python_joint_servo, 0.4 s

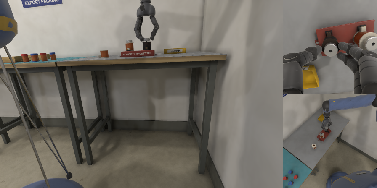R joints 108 18 -110 94 -75 15 53, 794 -4 911, 1 0 -100, -38 93 0, 40, tips 0 -32 177, 15 31 178, -15 31 178. Torso joints 604. Base. Camera 107 -602 845, 68 66 -31, 69 -73 -5
arm.servo_j([1.887, 0.315, -1.918, 1.645, -1.300, 0.268, 0.930])
arm.gripper.move(0.040)
arm.move_thumb(0.000, -0.032, 0.177)
arm.move_index(0.015, 0.031, 0.178)
arm.move_middle(-0.015, 0.031, 0.178)
torso.move(0.604)
base.move(0.000, 0.000, 0.000)

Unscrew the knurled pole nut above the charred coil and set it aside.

arm.servo_j([1.839, 0.325, -1.846, 1.636, -1.371, 0.229, 1.690])
arm.gripper.move(0.041)
